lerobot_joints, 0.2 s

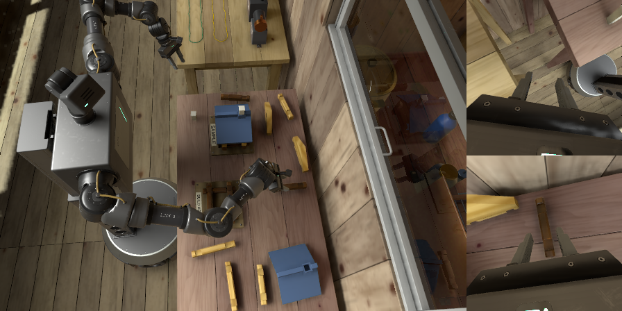R joints 69 16 -73 66 -58 -45 -62, 733 -139 70, 58 -1 -81, -1 -100 0, 47. L joints 89 104 -106 112 -53 8 -124, 327 558 95, 32 -28 -90, -68 -74 -1, 47. Torso joints 763. Base. Camera 428 -644 1428, 7 44 -90, 99 -13 1
{"right_j1.pos": 69.3, "right_j2.pos": 16.1, "right_j3.pos": -73.3, "right_j4.pos": 66.2, "right_j5.pos": -57.6, "right_j6.pos": -45.5, "right_j7.pos": -61.5, "right_grip.pos": 43, "left_j1.pos": 88.8, "left_j2.pos": 103.7, "left_j3.pos": -105.7, "left_j4.pos": 112.5, "left_j5.pos": -53.3, "left_j6.pos": 8.0, "left_j7.pos": -124.4, "left_grip.pos": 43, "t1.pos": 763.1, "forward.pos": 0.0, "left.pos": 0.0, "turn_left.pos": 0.0}

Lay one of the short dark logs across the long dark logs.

{"right_j1.pos": 69.0, "right_j2.pos": 15.2, "right_j3.pos": -74.6, "right_j4.pos": 62.9, "right_j5.pos": -54.2, "right_j6.pos": -43.9, "right_j7.pos": -64.4, "right_grip.pos": 43, "left_j1.pos": 88.8, "left_j2.pos": 103.6, "left_j3.pos": -105.7, "left_j4.pos": 112.5, "left_j5.pos": -53.3, "left_j6.pos": 7.9, "left_j7.pos": -124.3, "left_grip.pos": 43, "t1.pos": 763.1, "forward.pos": 0.0, "left.pos": 0.0, "turn_left.pos": 0.0}
